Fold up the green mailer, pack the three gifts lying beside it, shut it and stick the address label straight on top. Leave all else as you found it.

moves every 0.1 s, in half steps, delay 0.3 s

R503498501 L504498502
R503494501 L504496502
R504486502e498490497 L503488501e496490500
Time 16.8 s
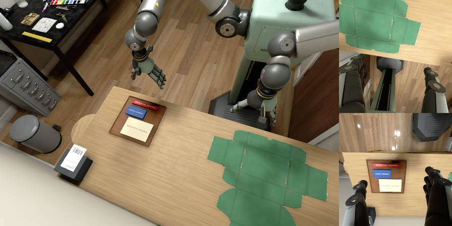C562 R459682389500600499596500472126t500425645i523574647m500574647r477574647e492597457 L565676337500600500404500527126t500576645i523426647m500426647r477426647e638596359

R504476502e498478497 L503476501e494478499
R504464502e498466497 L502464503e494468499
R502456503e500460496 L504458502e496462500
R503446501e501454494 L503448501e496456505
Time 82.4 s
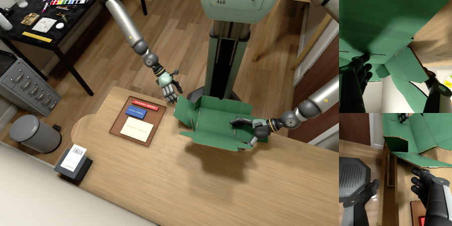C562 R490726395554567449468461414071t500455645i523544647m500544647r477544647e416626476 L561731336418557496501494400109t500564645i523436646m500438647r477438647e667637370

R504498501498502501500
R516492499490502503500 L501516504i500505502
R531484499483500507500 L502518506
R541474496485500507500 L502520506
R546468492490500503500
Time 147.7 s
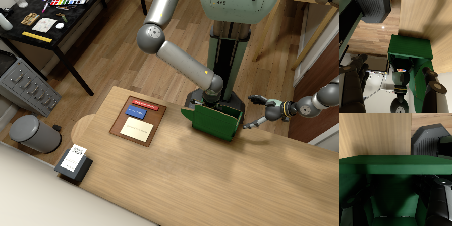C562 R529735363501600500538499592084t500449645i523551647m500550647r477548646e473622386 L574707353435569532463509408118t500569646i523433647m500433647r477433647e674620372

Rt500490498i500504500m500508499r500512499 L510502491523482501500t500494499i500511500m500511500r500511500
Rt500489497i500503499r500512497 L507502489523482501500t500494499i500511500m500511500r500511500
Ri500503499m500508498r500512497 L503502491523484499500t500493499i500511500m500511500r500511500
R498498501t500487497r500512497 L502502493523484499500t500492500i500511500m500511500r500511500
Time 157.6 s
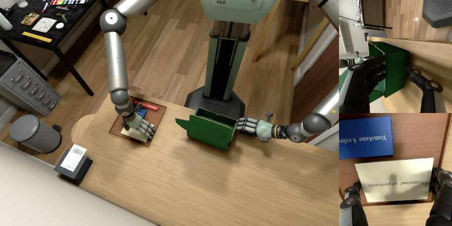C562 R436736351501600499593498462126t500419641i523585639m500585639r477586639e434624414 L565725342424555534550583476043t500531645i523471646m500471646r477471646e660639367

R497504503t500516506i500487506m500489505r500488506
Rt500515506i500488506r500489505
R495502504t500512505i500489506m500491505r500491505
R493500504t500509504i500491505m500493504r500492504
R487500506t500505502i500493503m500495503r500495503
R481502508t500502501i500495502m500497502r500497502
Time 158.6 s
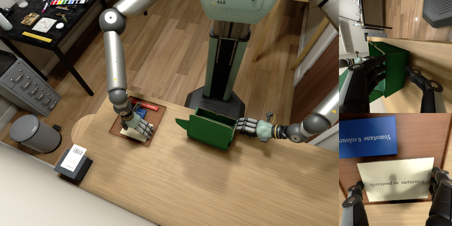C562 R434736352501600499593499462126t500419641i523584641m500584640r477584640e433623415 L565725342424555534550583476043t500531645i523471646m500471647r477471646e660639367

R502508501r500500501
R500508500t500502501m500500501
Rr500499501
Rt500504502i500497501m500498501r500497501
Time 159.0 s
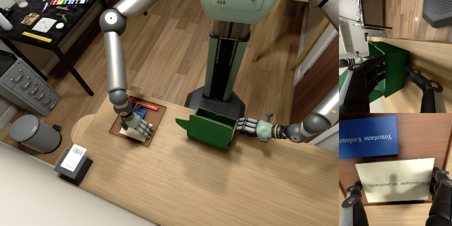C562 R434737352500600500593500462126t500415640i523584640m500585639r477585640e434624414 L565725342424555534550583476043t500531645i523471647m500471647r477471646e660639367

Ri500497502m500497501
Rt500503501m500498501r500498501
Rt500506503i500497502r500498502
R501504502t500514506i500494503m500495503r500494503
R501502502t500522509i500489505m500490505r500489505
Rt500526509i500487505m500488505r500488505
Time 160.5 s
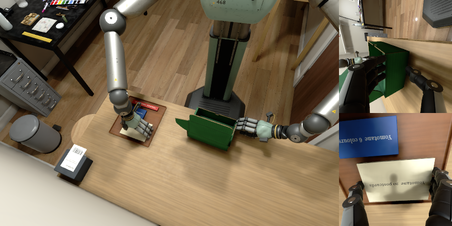C562 R434734352500600500593500462126t500421642i523583641m500583641r477583641e433623415 L565725342424555535550583476043t500531645i523471646m500471647r477471646e660639367

R544436520500502500500 Li500512498r500506500
R569456533
R586474543
R596484546500500500500
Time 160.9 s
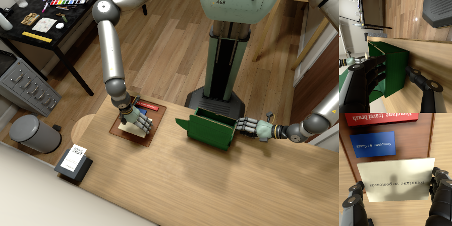C562 R439719354500600499592500462126t500421642i523583641m500583641r477583641e429614419 L565725342424555534550583476043t500531645i523471647m500471647r477471646e660639367

R598486545
R598486547500502500500
R596486548e509498487 Lm500510498
R599486543499502498500e513496479
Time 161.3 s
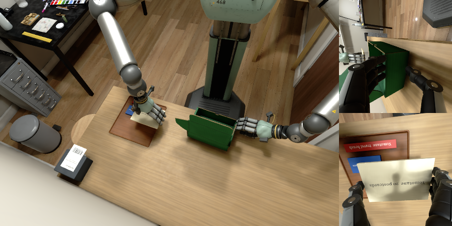C562 R458715364499600499592500461126t500421642i523583641m500583641r477583641e427613422 L565725342424555534550583476043t500531645i523471647m500471647r477471647e660639367

R597486531496500495500e517500474 Lr500506499
R597488508495500491500e522506468
R597486483493502485500e530510462 Lm500509498
R599490470493502483500e530512462
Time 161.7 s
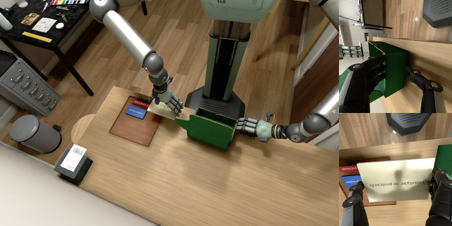C562 R480712373500600497592499460126t500421642i523583641m500583641r477583641e429612419 L565725342424555534550583476043t500531645i523471647m500471647r477471647e660639367

R599490461492500481500e534512460
R598492457493500483500e539512457
R595494454494500487500
R594498452495500489500
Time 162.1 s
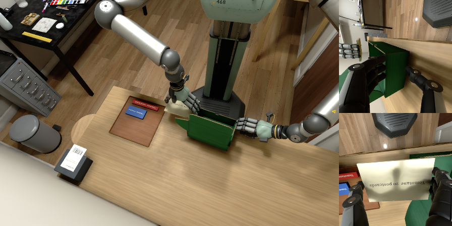C562 R501710368511599492591487460126t500421642i523583641m500583641r477583641e435614410 L565725342424555534550583476043t500531645i523471647m500471646r477471647e660639367

R596500450495500491500
R595502448496500493500
R585502451496500493500e568510454
R551500470
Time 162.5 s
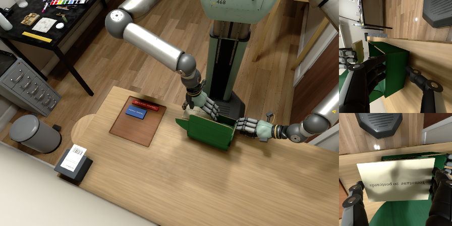C562 R522709357519597489589478460126t500421642i523583641m500583641r477583641e447618400 L565725342424555535550583476043t500531645i523471647m500471646r477471647e660639367

R516500491 Lm500509499
R498500501
hold
hold
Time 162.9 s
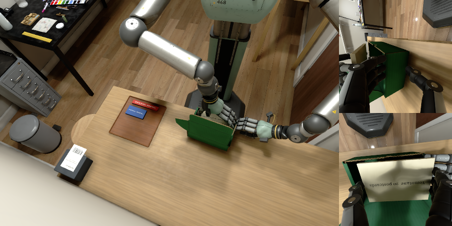C562 R535710350522597487588475461126t500421642i523583641m500583641r477583641e457619393 L565725342424555535550584476043t500531645i523471647m500471646r477471647e660639367

hold
R498498501
hold
Lm500510498
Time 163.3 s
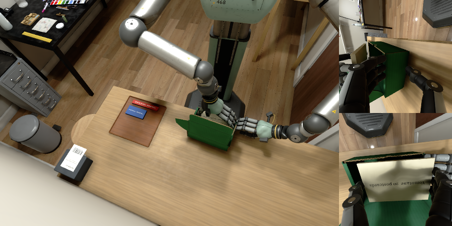C562 R534710350522597487588474461126t500421642i523583641m500583641r477583641e457619393 L565725342424555534550583476043t500531645i523471647m500471647r477471647e660639367

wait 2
R495522497
R493546492
R489556493501500502500
R486552494502500506500t500523508i500487506m500490505r500489505
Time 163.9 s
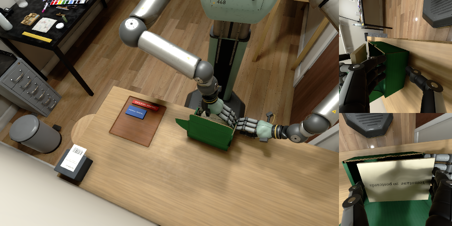C562 R534711350522597487588474461126t500421642i523583641m500583641r477583641e457620393 L565725342424555534550583476043t500531645i523471647m500471647r477471647e660639367

R489552497507500517500
R498552499512500526500
R504552499513500528500
R506548498510500526500e589512471 Li500512497
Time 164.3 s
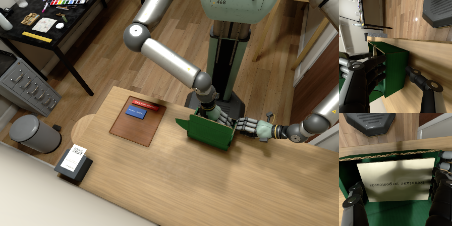C562 R532723348517598490590480460126t500421642i523583641m500583641r477583641e462626392 L565725342424555534550583476043t500531645i523471647m500471647r477471647e660639367

R504540499505500517500
R502528499
R496516501
hold
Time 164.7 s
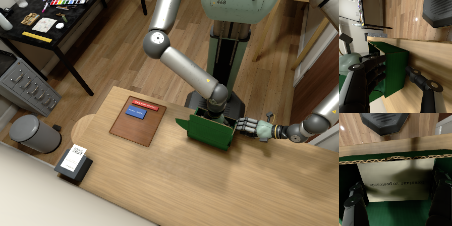C562 R533734348499600497591500459126t500421643i523583641m500583641r477583641e479629386 L565725342424555535550584476043t500531645i523471647m500471646r477471647e660639367

hold
Lr500506499
hold
hold
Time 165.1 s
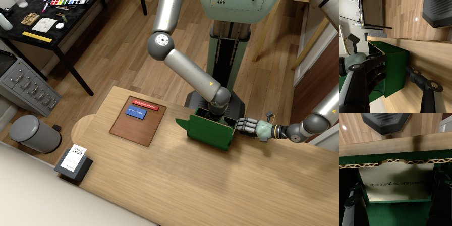C562 R532736348499600497591500459126t500421643i523583641m500583641r477583641e480630386 L565725342424555534550583476043t500531645i523471646m500471646r477471646e660639367

Li500512498m500510499
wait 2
R500502500t500512504i500494503m500495502r500495502
Rt500501500i500500501m500500501r500500501
R499500502t500499500i500501500m500501500r500501500
Ri500500499m500500499r500500499
Rt500499500i500500499m500500499r500500499
Rm500501499r500501499
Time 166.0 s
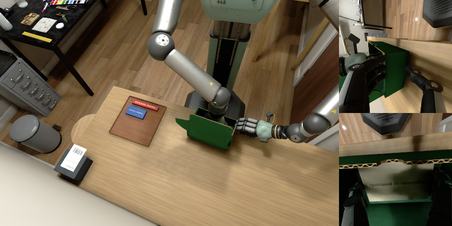C562 R533736348499600497591500459126t500419642i523585641m500585641r477585641e480630386 L565725342424555534550583476043t500531645i523471647m500471647r477471646e660639367

Rt500499499i500503498m500503498r500503498
Rt500499498 Lr500506500
Ri500501499m500501499r500501499
Rm500499500r500499500 Lm500510498
Ri500499501r500498501
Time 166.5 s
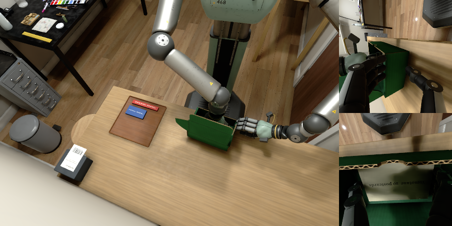C562 R533736348499600497591500459126t500417641i523587639m500587639r477587639e480630386 L565725342424555534550583476043t500531645i523471647m500471647r477471646e660639367

Rt500499499 Lr500507499
Rr500499501
R498498501 Li500513497
R496482501498502494500t500496498i500497501
R494454502495502483500t500500501i500496502m500498501r500499501
R492430502490500474500t500503502i500495502m500497502r500498501
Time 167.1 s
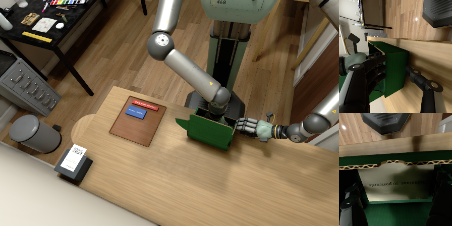C562 R533736348499600497591500459126t500417639i523587639m500586639r477586639e480630386 L565725342424555534550583476043t500531645i523471647m500471647r477471647e660639367

R492422502487500472500m500497502r500497501
R497418509491500478500t500496498i500502499m500501500r500501500
R501414525498500492500r500502499e464456511
R504430528e487456500
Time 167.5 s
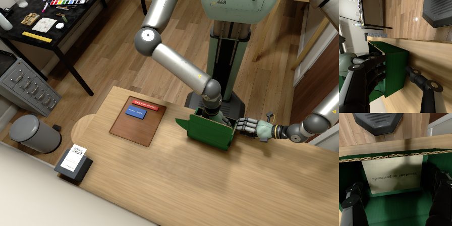C562 R532723348515598490590482459126t500418640i523582641m500584640r477584640e463625391 L565725342424555534550583476043t500531645i523471646m500471646r477471647e660639367

R503468516t500496498
R499494504
hold
Li500512498
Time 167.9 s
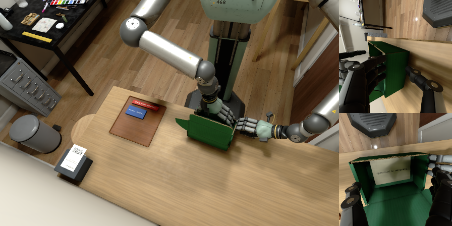C562 R533709352518598489589479460126t500414638i523585640m500585640r477586640e457618393 L565725342424555534550583476042t500531645i523471646m500471646r477471647e660639367

hold
R493500504t500504502i500498501m500498501r500498501
R458498521503500503500t500508505i500495504m500494504r500495504
R422498539504498505500t500511506i500491505m500491505r500492505 Lr500506499
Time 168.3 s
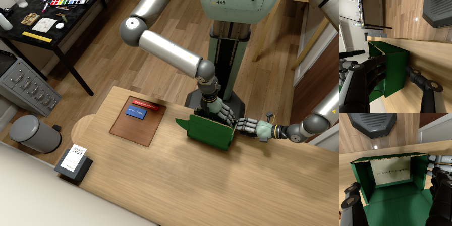C562 R532710352518598489589479460126t500413638i523585640m500586640r477586639e457618393 L565725342424555534550583476042t500531645i523471646m500471646r477471647e660639367

R404498548504498505500t500512506i500489506m500489506r500489506
R400500549504498507500t500511504i500488504m500488504r500488505
R402500549504498507500t500508502i500490502m500489502r500488503e441484552
R404500548504498507500m500493501r500493501e444484555
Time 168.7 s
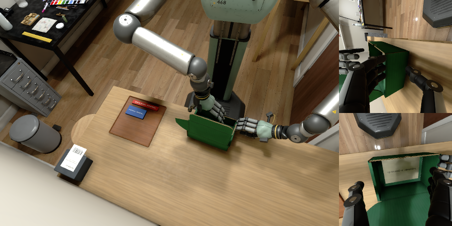C562 R519709359515598491590483460126t500422643i523577645m500578644r477579644e447617400 L565725342424555534550583476043t500531645i523471647m500471647r477471647e660639367

R405498546504498507500i500497500r500496500e447488558
R403500544504498507500t500499500i500499500r500501500e447488564
R400502537504498505500t500499501i500497500m500497500r500497500e454488562
R397504525506498505500t500499500i500500499m500499500r500499500
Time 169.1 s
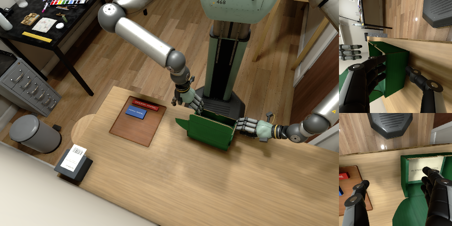C562 R498710369510599494591489461120t500429645i523567647m500567647r477567647e434614412 L565725342424555534550583476043t500531645i523471646m500471646r477471646e660639367

R396504515504500505500t500501500i500501500r500501500
R394504509504500505500t500506501i500499501m500499501r500499501
R392504508504498505500t500500499i500501500m500501500r500501500 Lm500509499
R395506505504498505500t500500499r500501500
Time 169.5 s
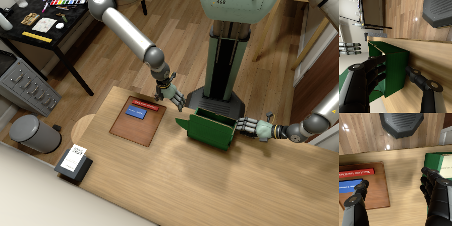C562 R476710375506600497592493462119t500428646i523566646m500566647r477566647e424612426 L565725342424555534550583476043t500531645i523471646m500471646r477471646e660639367

R393506506t500502500i500499500m500499500r500499500e483492534
R393504506502500506500t500507502i500496501m500497501r500497501 Li500512498r500505500
R394504507502500506500t500501500i500501500m500501500r500500499
R400504508t500499499r500501499
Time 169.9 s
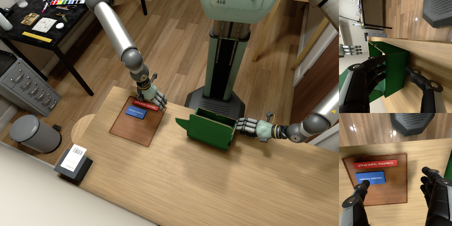C562 R452712376503600499593497462118t500431645i523566647m500566647r477567647e420611437 L565725342424555534550583476043t500531645i523471646m500471647r477471646e660639367

R439504504501500502500
hold
Lr500506499
R502498499501500502500
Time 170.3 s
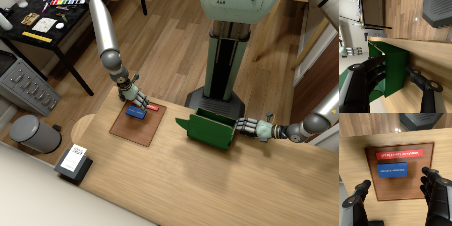C562 R433713377501600500593499462116t500432645i523567647m500566647r477567647e418610442 L565725342424555534550583476043t500531645i523471647m500471647r477471647e660639367

R500506500
R499546502
R499584504
R499588504e511532474
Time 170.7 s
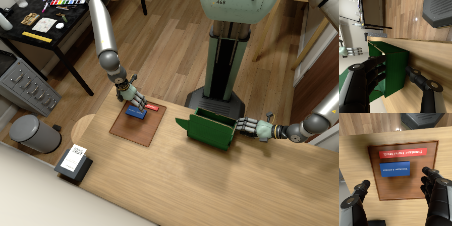C562 R432713377500600500593500463117t500432645i523567647m500566647r477567647e418611442 L565725342424555534550583476043t500531645i523471647m500471647r477471647e660639367

R499566502
R501548502
R501540502
R500522500
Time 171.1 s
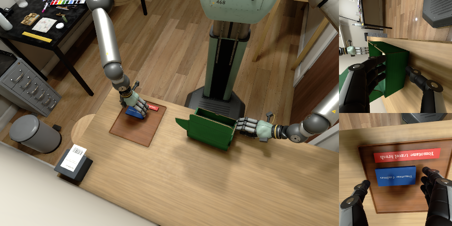C562 R432730378500600500593500462117t500432645i523567647m500566647r477567647e420617438 L565725342424555534550583476043t500531645i523471647m500471647r477471647e660639367

Lm500509498
hold
hold
Rt500504500i500497500m500497500r500496500
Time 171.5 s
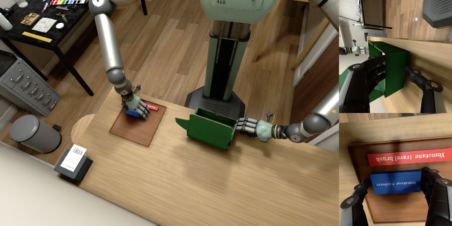C562 R432735378501600500593499462118t500432645i523567647m500567647r477567646e420620437 L565725342424555534550583476043t500531645i523471647m500471647r477471647e660639367

Rt500506500i500496500m500496500r500494500
Ri500496500m500496500
Ri500495500m500495500r500494501
Ri500495500m500495500r500493501
Rt500502500i500495500m500495500
Rt500497500i500501500m500494500
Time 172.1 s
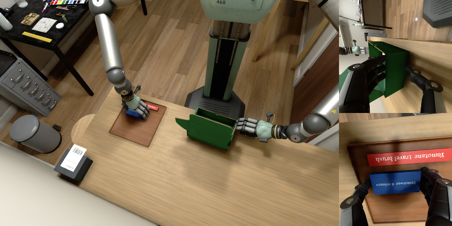C562 R432735378501600500593499462111t500436645i523564647m500564647r477563646e420620437 L565725342424555534550583476043t500531645i523471647m500471646r477471647e660639367

Rm500499500r500494500
Rr500494500
Rr500493500
Rt500503500i500499500m500498500r500498501
Rt500510502i500496501m500495501r500496502
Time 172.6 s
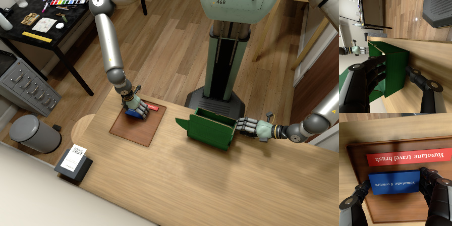C562 R432735378501600499593499463109t500433645i523563647m500560646r477560646e420620437 L565725342424555534550583476043t500531645i523471647m500471646r477471647e660639367

Rt500516502i500493501m500491501r500493501
Rt500519502i500491501m500490501r500488501
Ri500492501m500490501
Ri500492501m500489501r500487501
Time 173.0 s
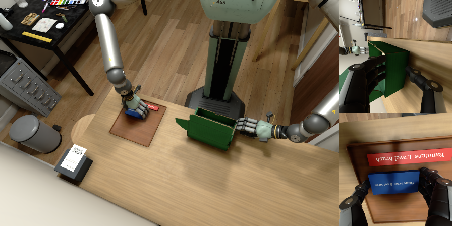C562 R432735378501600499593499462106t500436645i523561647m500560646r477559646e420620437 L565725342424555534550583476043t500531645i523471647m500471646r477471646e660639367

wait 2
R499488502
R501470502 Lr500505500
R504438499 Lm500509499
R510416497
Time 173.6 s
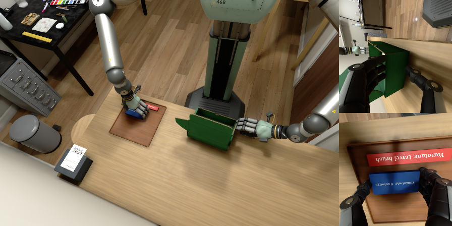C562 R432735378501600500593499462104t500437645i523559647m500559646r477558646e420619437 L565725342424555534550583476043t500531645i523471647m500471646r477471646e660639367

R535424498500502500500
R564444497
R591464495501502502500e510486470
R605478495e515490460
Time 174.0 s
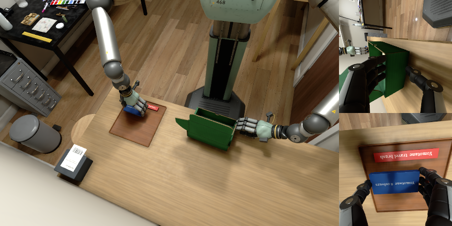C562 R433721378500600499593500462104t500437645i523559647m500559646r477558646e418614441 L565725342424555534550583476043t500531645i523471647m500471647r477471647e660639367

R613482495500502500500e519498452
R614484497500502500500e525502444
R614484497498502501500e529500439 Lr500506499
R611484493e539500429
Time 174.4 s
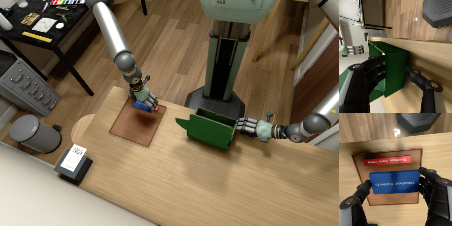C562 R453714377500600500592500461104t500437645i523559647m500559646r477558646e421612433 L565725342424555534550583476043t500531645i523471647m500471647r477471647e660639367

R610488485e549490420
R609492475500502500500e563484412 Le493506498
R607496465498502501500e571492411
R605498460498502499500e575500418
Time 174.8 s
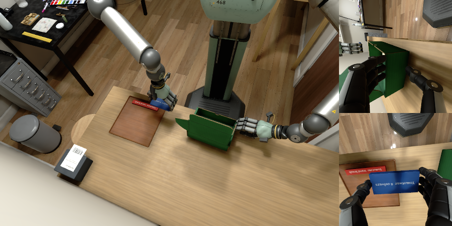C562 R478711376499600499592500460104t500437645i523559647m500559646r477558646e429611418 L565725342424555534550583476043t500531645i523471647m500471647r477471647e660639367

R604498456e583504422 Li500512497
R602498452e592490426 Lm500509498e493502496
R601500448498502501500e598490430
R599502447e599500440
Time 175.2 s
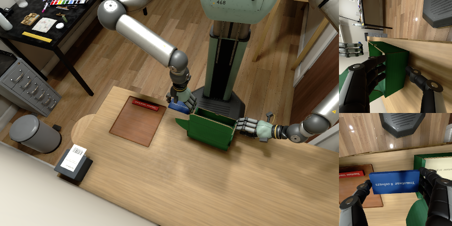C562 R501710369499600498591500458104t500437645i523559647m500559646r477558646e446610400 L565725342424555535550583476043t500531645i523471647m500471647r477471647e660640367

R595502448e596508450
R585506451e589514462
R555518456e568520475
R526534463e546526486
